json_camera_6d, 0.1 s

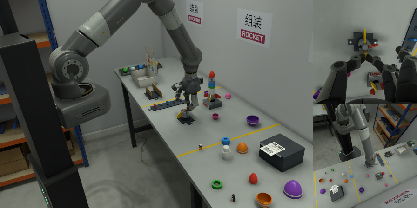R 176 11 1402, 6 82 57, -35 -51 78, 0, tips 0 -10 175, 30 94 176, 0 10 177, -30 94 176. Camera 742, -10 -88 -46
{"arm": {"position": [0.176, 0.011, 1.402], "rotation": [-0.933, 0.246, -0.262, -0.355, -0.514, 0.781], "gripper": 0.000, "thumb": [0.000, -0.010, 0.175], "index": [0.030, 0.094, 0.176], "middle": [0.000, 0.010, 0.177], "ring": [-0.030, 0.094, 0.176]}}

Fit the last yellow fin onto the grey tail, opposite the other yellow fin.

{"arm": {"position": [0.177, 0.023, 1.409], "rotation": [-0.933, 0.246, -0.262, -0.355, -0.514, 0.781], "gripper": 0.000, "thumb": [0.000, 0.018, 0.157], "index": [0.030, 0.095, 0.176], "middle": [0.000, -0.034, 0.147], "ring": [-0.030, 0.095, 0.176]}}
